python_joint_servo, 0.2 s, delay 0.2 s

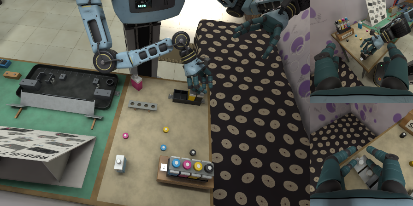R joints 40 5 -72 106 3 -81 142, 455 132 110, 67 34 -66, 46 -89 0, 22, tips 19 -19 131, 19 19 131, -19 19 131, -19 -19 131. L joints -2 53 29 115 -64 85 -138, 421 280 290, 32 -85 -41, -94 -35 1, 112, tips 19 66 131, 19 -66 131, -19 -66 131, -19 66 131. Torso joints 708. Base. Camera 785 -204 679, -48 17 -86, 29 96 3
right.servo_j([0.696, 0.089, -1.248, 1.855, 0.046, -1.405, 2.485])
right.gripper.move(0.022)
right.move_thumb(0.019, -0.019, 0.131)
right.move_index(0.019, 0.019, 0.131)
right.move_middle(-0.019, 0.019, 0.131)
right.move_ring(-0.019, -0.019, 0.131)
left.servo_j([-0.029, 0.921, 0.498, 1.999, -1.112, 1.492, -2.400])
left.gripper.move(0.112)
left.move_thumb(0.019, 0.066, 0.131)
left.move_index(0.019, -0.066, 0.131)
left.move_middle(-0.019, -0.066, 0.131)
left.move_ring(-0.019, 0.066, 0.131)
torso.move(0.708)
base.move(0.000, 0.000, 0.000)

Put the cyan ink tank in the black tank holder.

right.servo_j([0.738, 0.123, -1.182, 1.929, 0.092, -1.507, 2.485])
right.gripper.move(0.023)
right.move_thumb(0.019, -0.020, 0.131)
right.move_index(0.019, 0.020, 0.131)
right.move_middle(-0.019, 0.021, 0.131)
right.move_ring(-0.019, -0.021, 0.131)
left.servo_j([-0.029, 0.921, 0.497, 2.000, -1.113, 1.491, -2.400])
